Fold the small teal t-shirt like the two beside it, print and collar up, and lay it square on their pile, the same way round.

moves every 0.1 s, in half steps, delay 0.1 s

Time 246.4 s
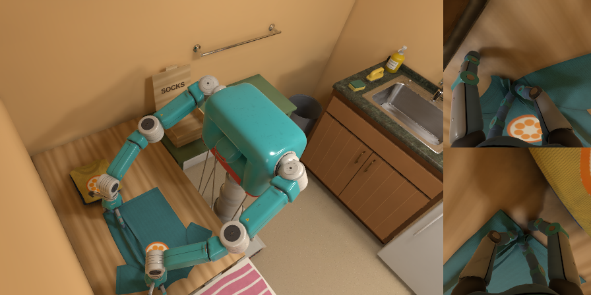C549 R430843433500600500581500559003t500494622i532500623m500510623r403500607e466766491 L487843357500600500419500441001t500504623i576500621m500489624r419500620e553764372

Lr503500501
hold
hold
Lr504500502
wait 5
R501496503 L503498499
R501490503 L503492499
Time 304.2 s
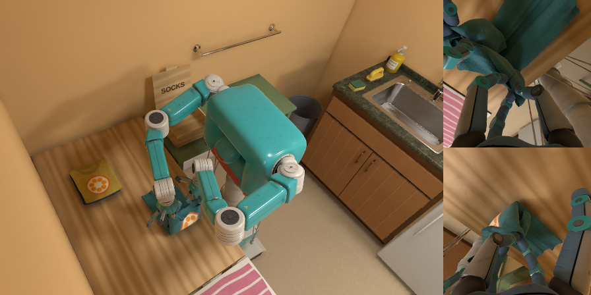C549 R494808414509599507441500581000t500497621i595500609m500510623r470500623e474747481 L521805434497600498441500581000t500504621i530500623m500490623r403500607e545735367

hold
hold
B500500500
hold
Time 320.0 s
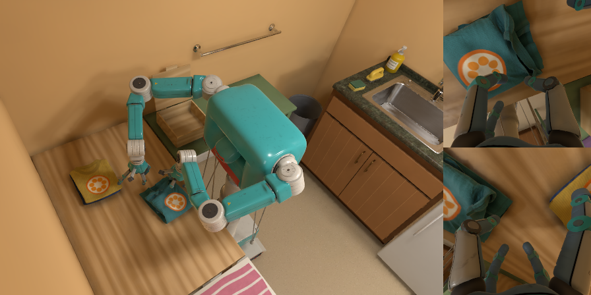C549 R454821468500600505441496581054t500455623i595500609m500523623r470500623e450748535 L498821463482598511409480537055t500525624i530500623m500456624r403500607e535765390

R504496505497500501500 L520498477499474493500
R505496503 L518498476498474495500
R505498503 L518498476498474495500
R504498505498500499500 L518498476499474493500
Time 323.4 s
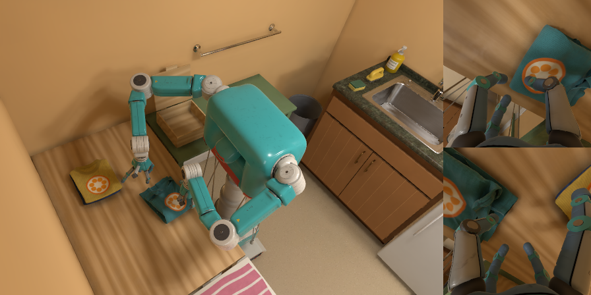C549 R458821470500600500441500581071t500445624i595500609m500529624r470500623e450748539 L513823442500600500410500456035t500525624i530500623m500476623r403500607e546771377

Rm500512500
Rm500512500
Rm500512500
Rm500511499
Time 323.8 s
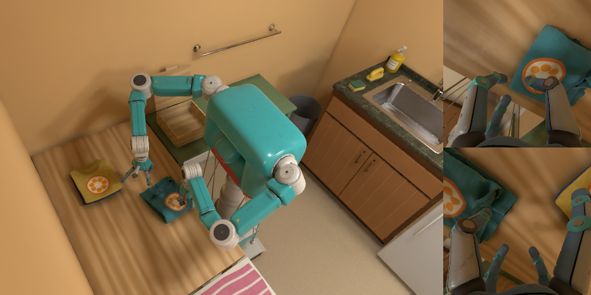C549 R458821470500600500441500581089t500441623i595500609m500543624r470500623e450748539 L513823442500600500410500456035t500525624i530500623m500476623r403500607e546771377

Rm500507499
hold
hold
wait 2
R503498499500504500500 L502498504
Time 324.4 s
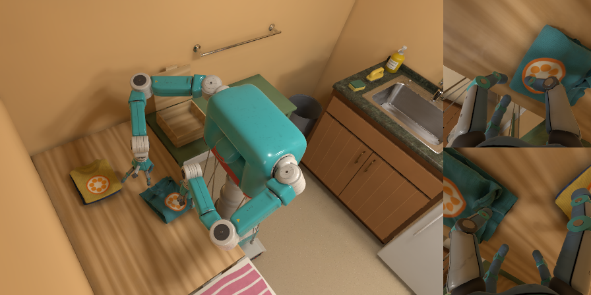C549 R458821470500600500441500581096t500441623i595500609m500550623r470500623e450748539 L513823442500600500410500456035t500525624i530500623m500476623r403500607e546771377

R505498498500508500500 L502500505
R507496499498510499500 L503502506
R510496499498514499500 L502504508
R511498497500518500500 L503506511
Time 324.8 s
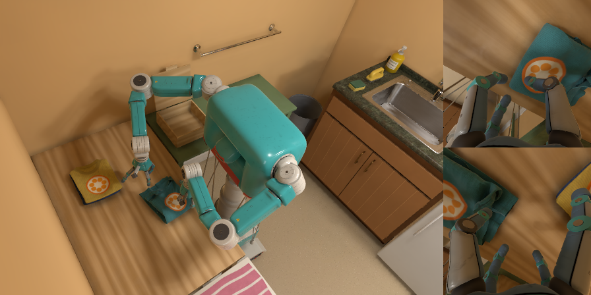C549 R459821470501600500446501584096t500441623i595500609m500550623r470500623e450749539 L513824443500600500410500456035t500525624i530500623m500476623r403500607e545772378

R514498496500522500500 L505508512
R516496495498526499500 L505510512500502500500
R517496494498530499500 L504512514
R517498494501530498500 L504512514
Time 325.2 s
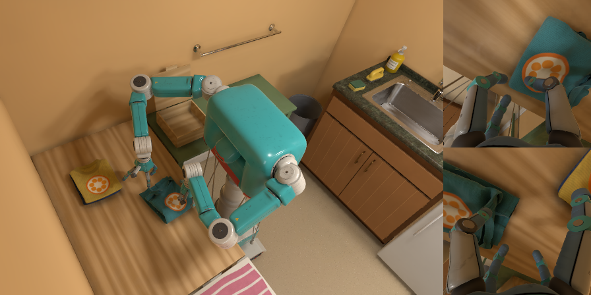C549 R462821468501600499462501593096t500441623i595500609m500550623r470500623e450750538 L514827445500600500410500457035t500525624i530500623m500476623r403500607e545774380

R519498495501530498500 L505514512
R519498495498530499500 L504514509
R517498494498530499500 L504514509501502503500
R518496492498530499500 L503514506
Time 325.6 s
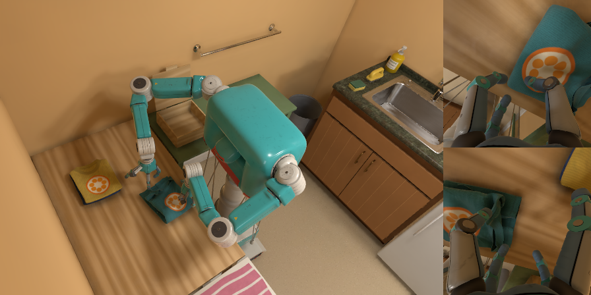C549 R466821467502600498485502599096t500441623i595500609m500550623r470500623e451752537 L514830447500600500410500457035t500525624i530500623m500476623r403500607e545776382

R518496492500530500500 L502516504
R517498494501530498500 L502518504
R519498495499530497500 L502520504
R520498493498530499500 L501522503
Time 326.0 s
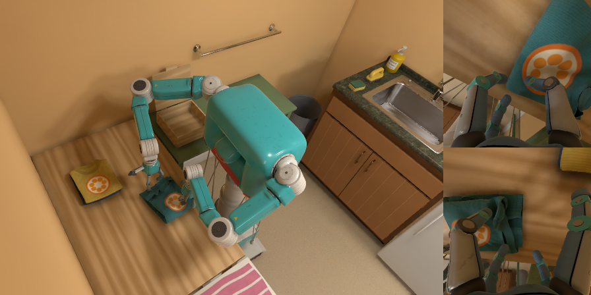C549 R469821465502600498508502600096t500441623i595500609m500550623r470500623e451753535 L515834448500600500409500458035t500525624i530500623m500476623r403500607e546778382

R518498492498528499500e500502491 L501524503
R518498492499526497500 L502524501
R521498491501524498500 L502522501
R522500490501524498500 L501518503
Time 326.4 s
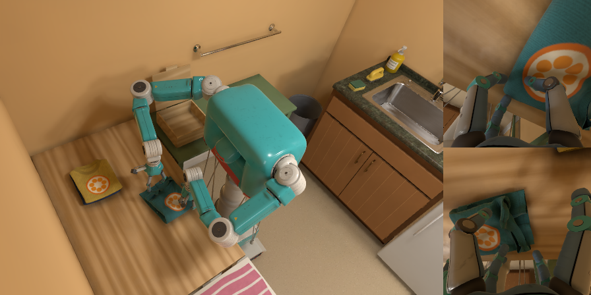C549 R473821463503600497529502596096t500441623i595500609m500550623r470500623e451755533 L515840448500600500409500458035t500525624i530500623m500476623r403500607e547781383

R522502490498524499500 L501514503
R522504490498524499500 L502510501
R524506490499524497500
R521506491499524497500
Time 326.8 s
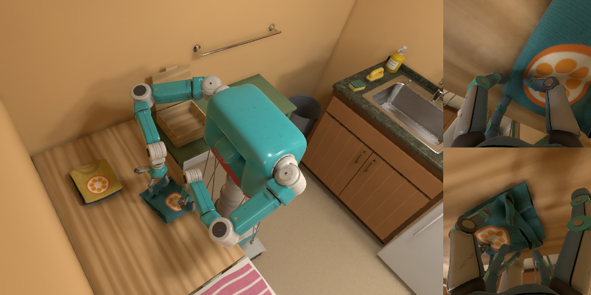C549 R478822461503600496546502589096t500441623i595500609m500550623r470500623e452757530 L514842449499600500409499458033t500524623i530500623m500477623r403500607e547781384

R519506490499524497500
R517508491499524497500
R513508494501522498500
R509508496500520500500
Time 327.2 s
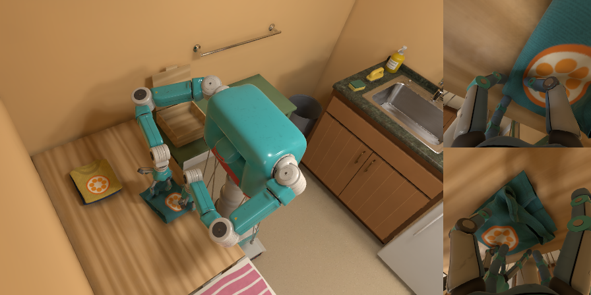C549 R482824459504600495562501579096t500441623i595500609m500550623r470500623e453761528 L514842449498600500409499458033t500524623i530500623m500477623r403500607e547781384

R506510497498518499500
R507514499499512497500
R504518500500506500500
R503524499500504500500
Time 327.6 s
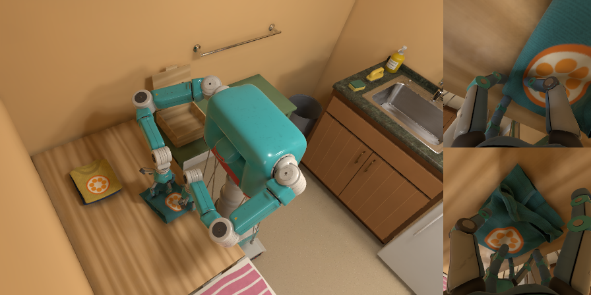C549 R484828458504600494570501571096t500441623i595500609m500550623r470500623e454764527 L514842449498600500409498458033t500524623i530500623m500477623r403500607e547781384

R503528499500504500500
R502528501
R502526501500502500500
R503520499500502500500
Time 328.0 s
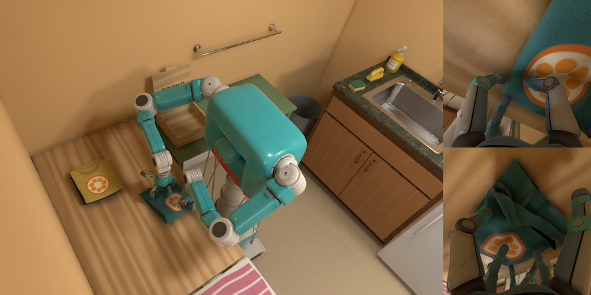C549 R484834458504600494572501569096t500441623i595500609m500550623r470500623e456768527 L514842449498600500409498458033t500524623i530500623m500477623r403500607e547781384

R503516499500502500500
R502512501500502500500
R501508503
R499504502
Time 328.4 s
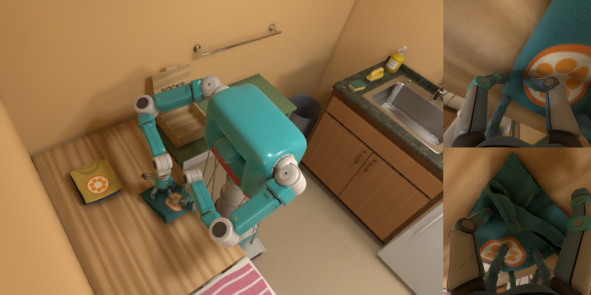C549 R484838458504600494573501568096t500441623i595500609m500550623r470500623e456769527 L514842449498600500409498458033t500524623i530500623m500477623r403500607e547781384

R500500500
hold
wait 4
R499498502
R498500503 L503504502
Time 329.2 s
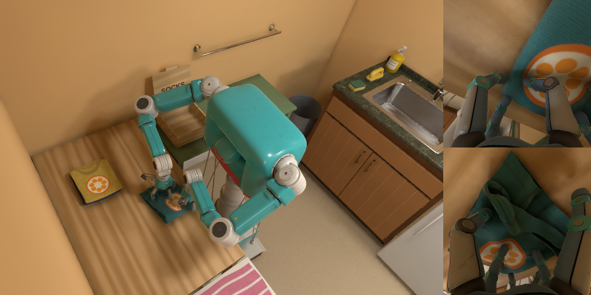C549 R484838458504600494573501568096t500441623i595500609m500550623r470500623e456770527 L514842449498600500409498458033t500524623i530500623m500477623r403500607e547781384

R496504507
R493506508
R492506509
R491504511
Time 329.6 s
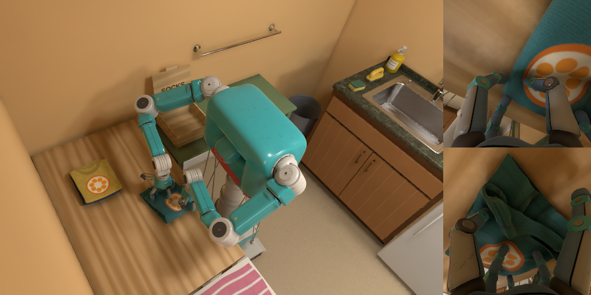C549 R483840459504600494573501568096t500441623i595500609m500550623r470500623e456770529 L514842449499600500409499458033t500524623i530500623m500477623r403500607e547781384

R490504513
R489502515
R488500514502500501500
R488500514
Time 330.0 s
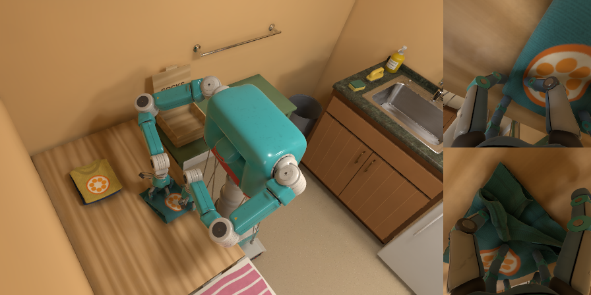C549 R480841462504600494573501568096t500441623i595500609m500550623r470500623e456770532 L514842449499600500409499458033t500524623i530500623m500477623r403500607e547781384

R488500514
R488500516
R487500515502500501500
R488500514
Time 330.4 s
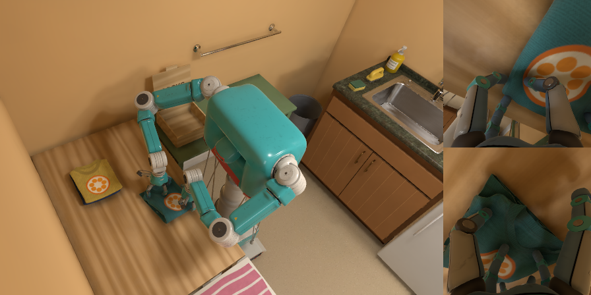C549 R478841465504600495573501568096t500441623i595500609m500550623r470500623e455769535 L514842449499600500409499458033t500524623i530500623m500477623r403500607e547781384

R487498515
R487498515502500501500
R488498514
R488500514
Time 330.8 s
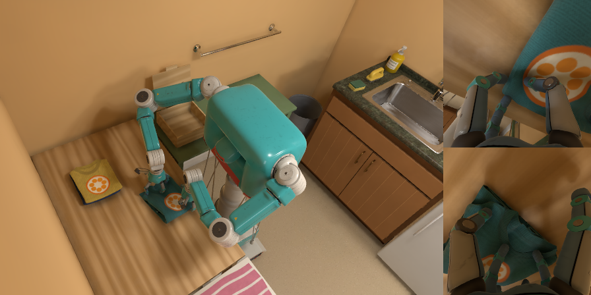C549 R475841468503600496573500568096t500441623i595500609m500550623r470500623e455768538 L514842449499600500409499458033t500524623i530500623m500477623r403500607e547781384

R487500515
R487498515501500503500
R487496515e497488510
R487498515502500501500
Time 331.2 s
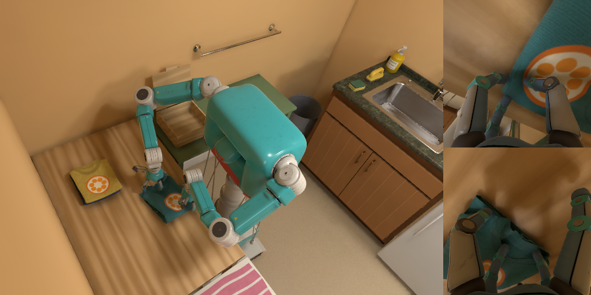C549 R472841471502600497573501568096t500441623i595500609m500550623r470500623e454766541 L514842449499600500409499458033t500524623i530500623m500477623r403500607e547781384

R487498515 L502504501
R486498517
R484498516
R484498516502500501500
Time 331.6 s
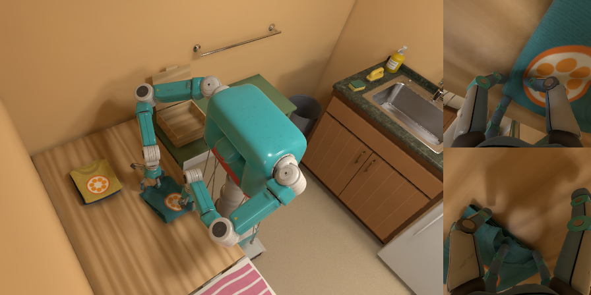C549 R468841475502600497573501568096t500441623i595500609m500550623r470500623e454765544 L514842449499600500409499458033t500524623i530500623m500477623r403500607e547781384

R486498517
R487498515
R489498515
R490498513
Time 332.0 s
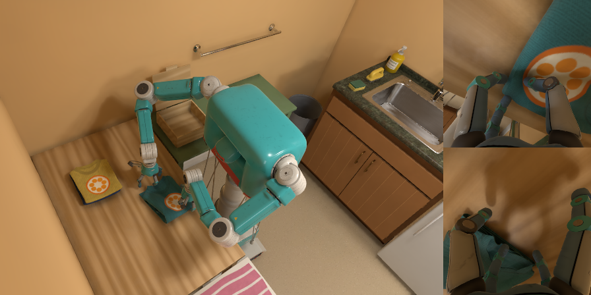C549 R465841478501600498573500568096t500441623i595500609m500550623r470500623e454763547 L514842449499600500409499458033t500523623i530500623m500477623r403500607e547781384

R494496510
R497494510502500501500
R498488508
R500480509
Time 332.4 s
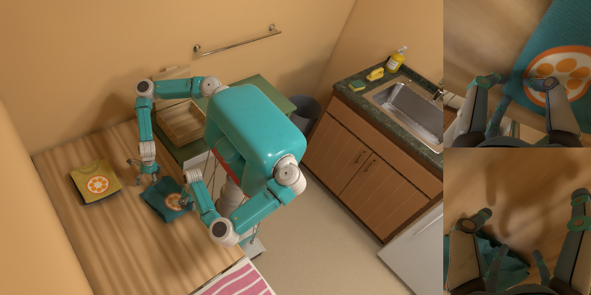C549 R464841480501600499573500568096t500441623i595500609m500550623r470500623e454762549 L514842449499600500409499458033t500523623i530500623m500477623r403500607e547781384

R501470507501500503500
R502466505
R502466505
R502470505
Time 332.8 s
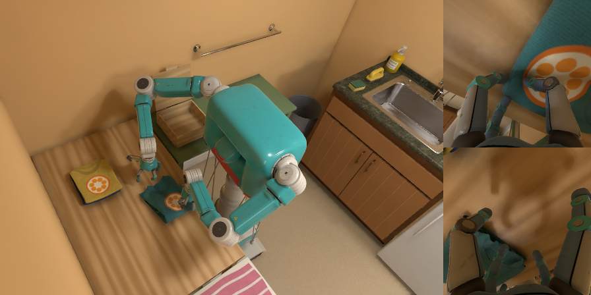C549 R464835482500600499573501568096t500441623i595500609m500550623r470500623e453758551 L514842449499600500409499458033t500523623i530500623m500477623r403500607e547781384

R502478504
R502484501502500501500
hold
hold
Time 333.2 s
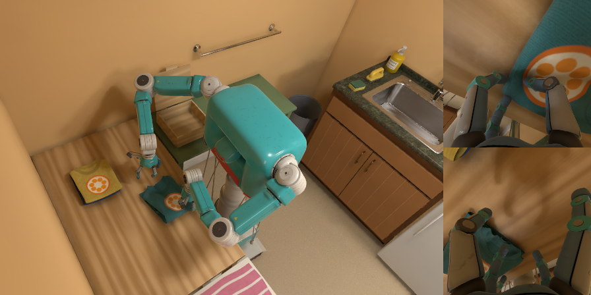C549 R464831482499600500573500568096t500441623i595500609m500550623r470500623e453757551 L514842449499600500409499458033t500523623i530500623m500477623r403500607e547781384

hold
Rt500521500m500487500
Rt500526501
Rt500525500m500488501
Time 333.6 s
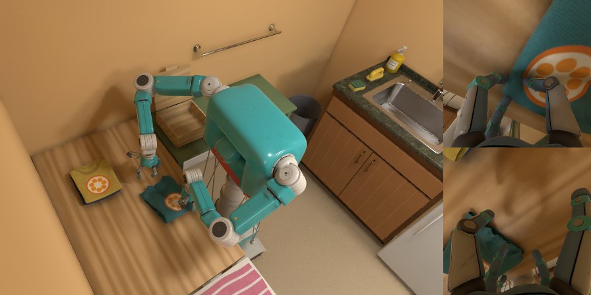C549 R464831482500600500573500568072t500456624i595500609m500542623r470500623e453757551 L514842449499600500409499458033t500523623i530500623m500477623r403500607e547781384

Rt500519499m500489500
Rm500489500
Rm500489499
hold
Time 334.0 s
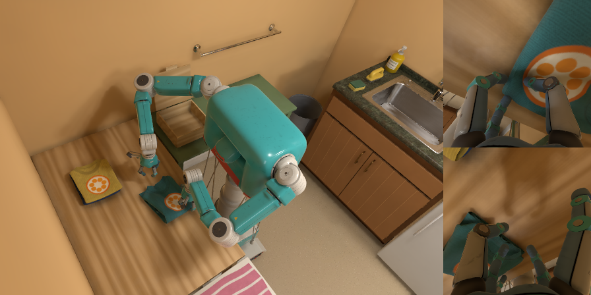C549 R464831482500600500573500568042t500474623i595500609m500530624r470500623e453757551 L514842449499600500409499458033t500523623i530500623m500477623r403500607e547781384

hold
hold
hold
R504496500
R509496500
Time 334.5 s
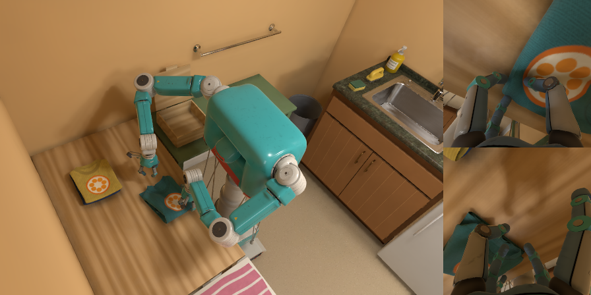C549 R464831482500600500573500568037t500475623i595500609m500526623r470500623e453757551 L514842449499600500409499458033t500523623i530500623m500477623r403500607e547781384

R516496500500502500500
R522496498
R525496496500502500500
R530496496500504500500
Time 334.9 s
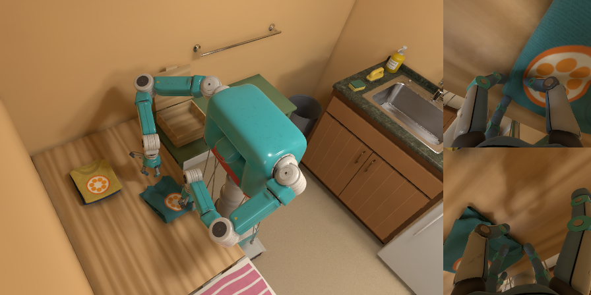C549 R468830482500600500574500567037t500475623i595500609m500526623r470500623e453758550 L514842449499600500409499458033t500523623i530500623m500477623r403500607e547781384

R531496497
R532496495500502500500
R532496495498504499500e499502486
R530498496498504499500e500504488
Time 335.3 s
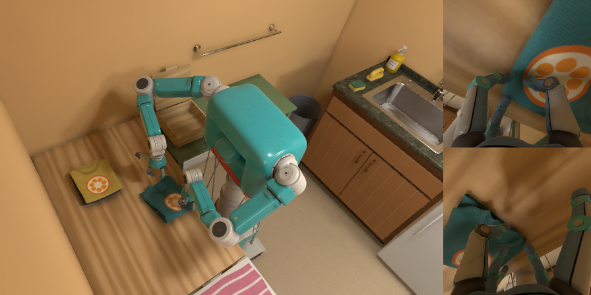C549 R475830481500600500576500565037t500475623i595500609m500526623r470500623e453759547 L514842449499600500409499458033t500523623i530500623m500477623r403500607e547781384

R530500496500504500500
R530502496500504500500
R530506496500504500500
R531510494500504500500
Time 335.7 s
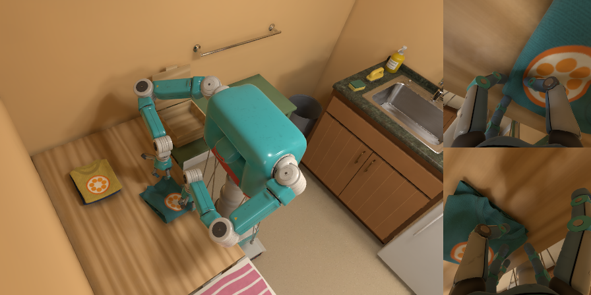C549 R482831480500600500578500563037t500475623i595500609m500526623r470500623e453762544 L514842449499600500409499458033t500523623i530500623m500477623r403500607e547781384

R528514495500504500500
R523516497500504500500
R514516499
R507516499500502500500
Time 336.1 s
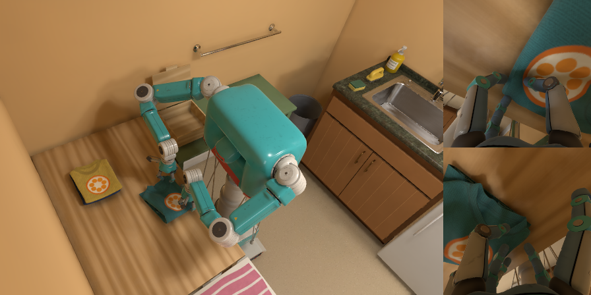C549 R487835479500600500579500561037t500475623i595500609m500526623r470500623e454766542 L514842449499600500409499458033t500523623i530500623m500477623r403500607e547781384

R504516500
R504516500
R503518499
R501518498
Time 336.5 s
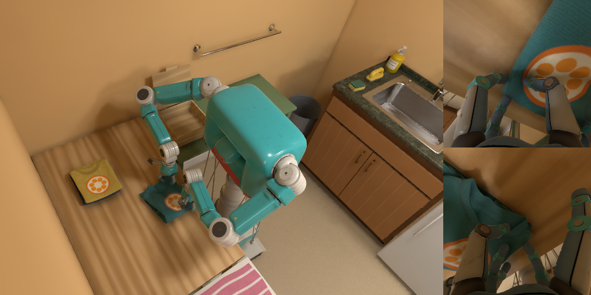C549 R487839479500600500580500560037t500475623i595500609m500526623r470500623e455769541 L514842449499600500409499458033t500523623i530500623m500477623r403500607e547781384

R500514500
R502512501
R502508501
R500506500
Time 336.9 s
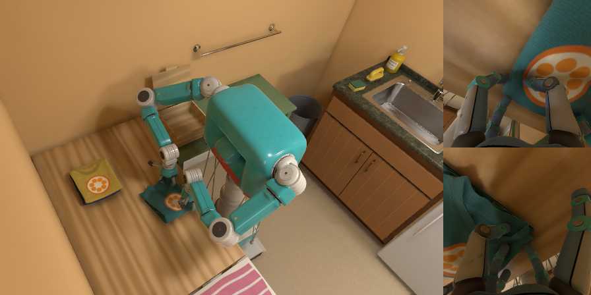C549 R487842479500600500580500560037t500475623i595500609m500525623r471500623e456770541 L514842449499600500409499458033t500523623i530500623m500477623r403500607e547781384

hold
hold
hold
R501500503498500499500 L503502502498500499500
R499500502494500499500 L503502502497500501500
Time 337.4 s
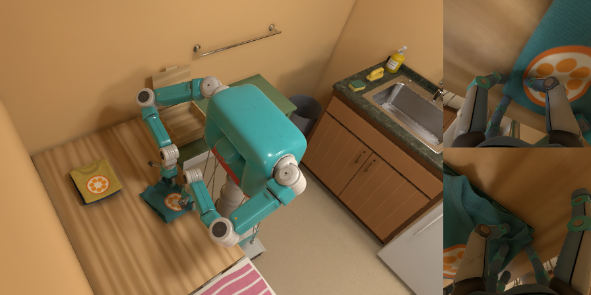C549 R487843479500600499580500560037t500475623i595500609m500525623r471500623e456771542 L514842449499600499409498458033t500524623i530500623m500477623r403500607e547781384

R499502502491500500500 L502504501499500502500
R499502502490500501500
R499502502491500500500 L503502499
R499502502491500500500
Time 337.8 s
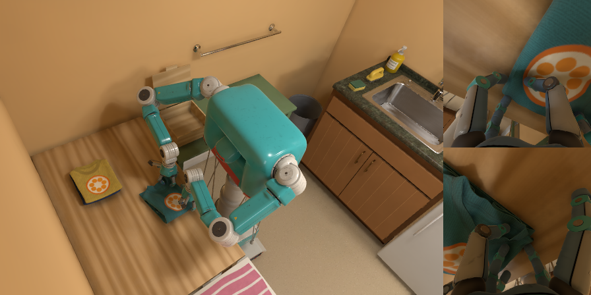C549 R487843479501600492580504560037t500475623i595500609m500525623r471500623e456771546 L514842449497600499409497458033t500524623i530500623m500477623r403500607e547781384

hold
hold
hold
Rt500510502m500493501
Rt500514499m500491499
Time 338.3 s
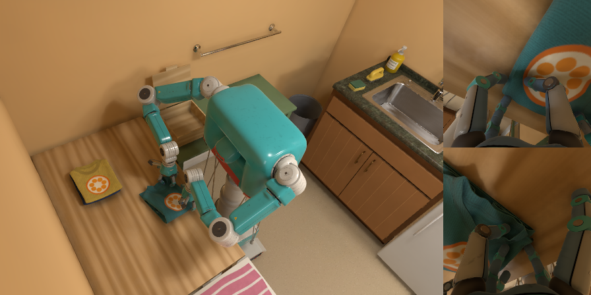C549 R487843479501599489580506560036t500476623i595500609m500525623r471500623e457771547 L514842449497600499409497458033t500524623i530500623m500477623r403500607e547781384

Rt500516498m500490499
Rt500519493m500489497
Rt500517493m500489497
Rm500489496
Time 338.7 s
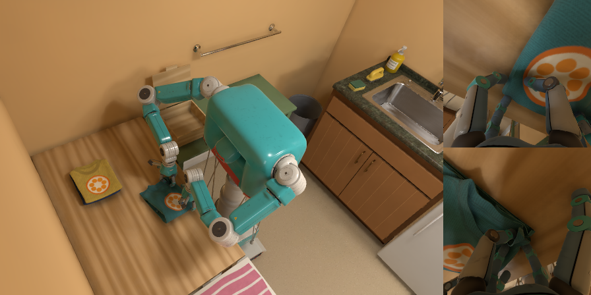C549 R487843479501599489580506560009t500493621i595500609m500516623r471500623e457771547 L514842449497600499409497458033t500524623i530500623m500477623r403500607e547781384

Rm500488496
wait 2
Rm500487494
hold
Rm500487494
Lt500493500m500507501
Lt500486499m500509499
Rm500487494 Lt500486499m500510498
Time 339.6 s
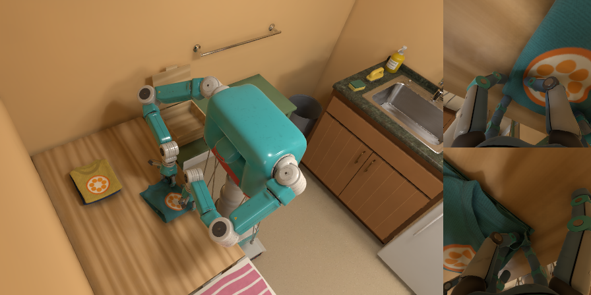C549 R487843479501599489580506560006t500496621i595500609m500515623r471500623e457771547 L514842449497600499409497458029t500522623i530500623m500479623r403500607e547781384

Lt500484496m500512496
Lt500483494m500511496
Lt500486494m500511496
Lm500511495
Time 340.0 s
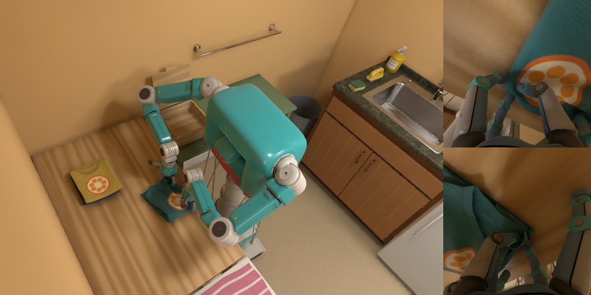C549 R487843479501599489580506560006t500496621i595500609m500515623r471500623e457771547 L514842449497600499409497458005t500506621i530500623m500488622r403500607e547781384

hold
Lm500512495
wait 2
Lm500512494
Lm500513494
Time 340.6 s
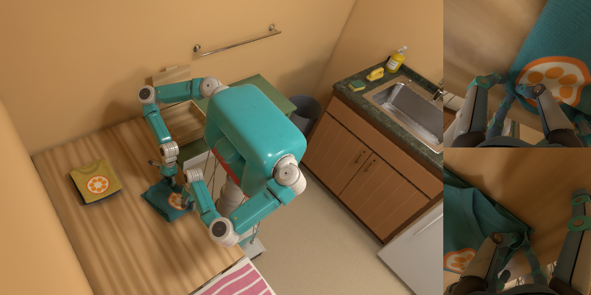C549 R487843479501599489580506560006t500496621i595500609m500515623r471500623e457771547 L514842449497600499409497458004t500506622i530500623m500489622r403500607e547781384

hold
R497496501 L503498499
R497492501502502501500 L503492499m500513493
R498484499503502502500m500487494 L501486498500498500500
R498478499503500502500 L499478497499496502500m500513493
R497474498502500504500m500487494 L498474496497494501500
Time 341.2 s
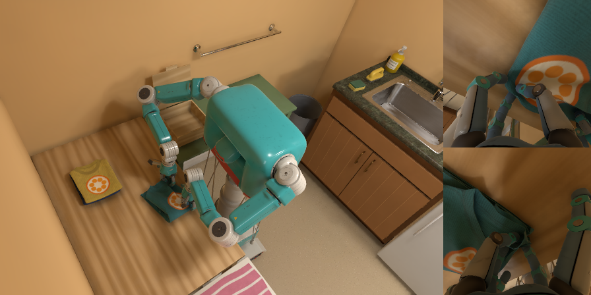C549 R487841479500600491580505560005t500496621i595500609m500515623r470500623e456770546 L514840449497600499410497457003t500506622i530500623m500489622r403500607e547780384

R497472498502500504500 L495472497
R496472495m500487494e491478488 L495472497499496502500
R494474494502500501500e493480489 L494474494
R492474493501500503500 L493474492499498502500
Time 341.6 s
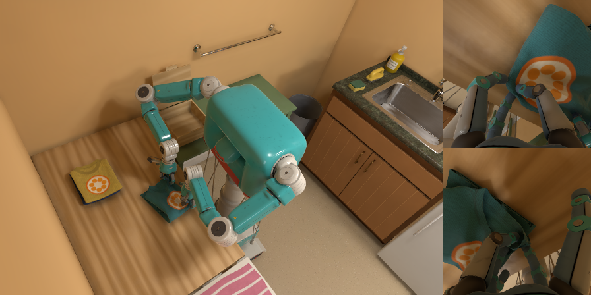C549 R486835478499600492580506560005t500496621i595500609m500514623r470500623e454766544 L513835448496600498411496454003t500506622i530500623m500490622r403500607e545778383

R491474492m500486493 L492474491498498503500
R491478492501500503500 L490476490498498503500
R492480491 L490480490499498502500
R493484492 L492486493499498502500
